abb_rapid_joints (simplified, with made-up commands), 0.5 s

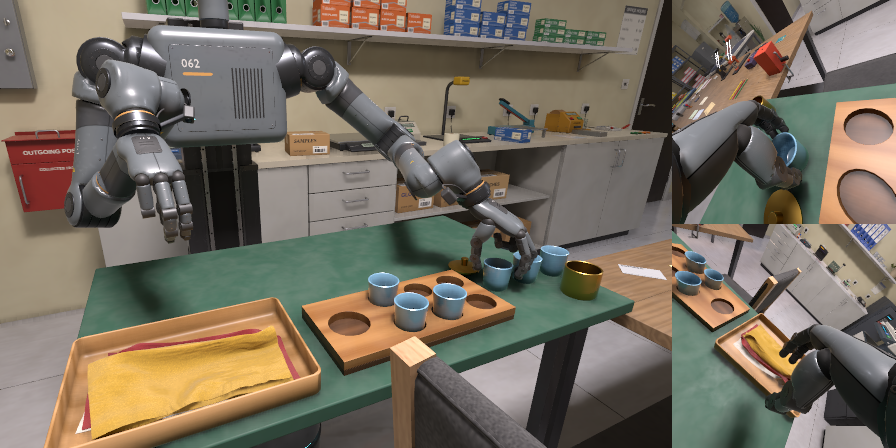R joints 2 16 -24 144 4 -103 22, 434 -151 179, 0 0 -100, 99 17 0, 61, tips 17 8 124, 27 85 125, 6 86 125, -13 40 67. L joints 6 52 -21 105 14 -78 75, 549 423 47, 0 1 -100, -71 -70 -1, 59, tips 17 -10 124, 27 -85 125, 6 -86 125, -13 -40 66. Torso joints 669. Base. Camera 1052 -159 381, -86 39 -34, 42 91 1
T_ROB_R: MoveAbsJ [1.6,16.3,-23.6,143.7,3.9,-102.6,22.1], v10, fine, tool0;
T_ROB_R: g_MoveTo 61.3;
T_ROB_R: Set_thumb [16.8,7.9,123.7];
T_ROB_R: Set_index [27.1,85.5,124.7];
T_ROB_R: Set_middle [5.6,86.0,124.5];
T_ROB_R: Set_ring [-13.1,40.4,66.7];
T_ROB_L: MoveAbsJ [5.9,52.4,-20.8,105.0,14.4,-77.7,75.1], v10, fine, tool0;
T_ROB_L: g_MoveTo 59.2;
T_ROB_L: Set_thumb [16.7,-9.9,123.5];
T_ROB_L: Set_index [27.1,-85.3,124.7];
T_ROB_L: Set_middle [5.6,-85.9,124.5];
T_ROB_L: Set_ring [-13.1,-40.4,65.7];
Set_torso [669.4];
Set_base [0.0,0.0,0.0];

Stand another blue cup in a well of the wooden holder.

T_ROB_R: g_MoveTo 61.5;
T_ROB_R: Set_thumb [16.9,7.7,123.7];
T_ROB_R: Set_index [26.8,85.7,124.7];
T_ROB_R: Set_middle [5.6,86.2,124.5];
T_ROB_R: Set_ring [-13.2,40.4,66.8];
T_ROB_L: g_MoveTo 44.3;
T_ROB_L: Set_thumb [16.9,-19.1,123.5];
T_ROB_L: Set_index [26.7,-77.9,124.7];
T_ROB_L: Set_middle [5.6,-78.3,124.6];
T_ROB_L: Set_ring [-13.1,-40.4,64.2];
